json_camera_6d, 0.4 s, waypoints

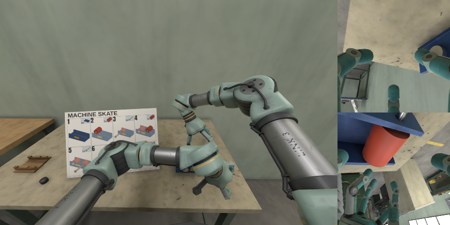R 179 163 529, 50 87 0, 84 -49 -24, 116, tips 0 -73 147, 54 31 147, -54 31 147. L 215 265 448, 51 60 62, -77 -1 64, 64, tips 0 40 147, 34 -20 147, -35 -20 147. Base. Camera 515, 0 -88 -48
{"right": {"position": [0.179, 0.163, 0.529], "rotation": [0.210, -0.126, 0.970, 0.839, -0.485, -0.245], "gripper": 0.116, "thumb": [0.000, -0.073, 0.147], "index": [0.054, 0.031, 0.147], "middle": [-0.054, 0.031, 0.147]}, "left": {"position": [0.215, 0.265, 0.448], "rotation": [-0.392, 0.800, -0.455, -0.768, -0.012, 0.640], "gripper": 0.064, "thumb": [0.000, 0.040, 0.147], "index": [0.034, -0.020, 0.147], "middle": [-0.035, -0.020, 0.147]}, "base": [0.000, 0.000, 0.000]}

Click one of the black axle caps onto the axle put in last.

{"right": {"position": [0.179, 0.131, 0.511], "rotation": [0.210, -0.126, 0.970, 0.839, -0.486, -0.245], "gripper": 0.084, "thumb": [0.000, -0.054, 0.147], "index": [0.040, 0.023, 0.147], "middle": [-0.040, 0.023, 0.147]}, "left": {"position": [0.158, 0.268, 0.437], "rotation": [-0.610, 0.723, -0.325, -0.625, -0.186, 0.758], "gripper": 0.040, "thumb": [0.000, 0.029, 0.146], "index": [0.024, -0.014, 0.145], "middle": [-0.024, -0.014, 0.145]}, "base": [0.000, 0.000, 0.000]}
